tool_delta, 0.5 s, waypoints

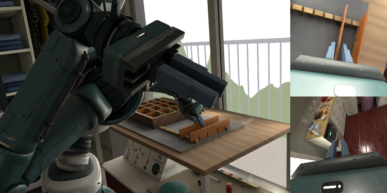R 68 74 314, 75 48 -46, -62 26 -74, 15. L 201 425 1184, 41 87 27, 56 0 -83, 22. Base. Camera 479, -2 23 97, 99 11 0

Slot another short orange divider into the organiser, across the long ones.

R500500500501499499500 L500500500500500499478 B500500500
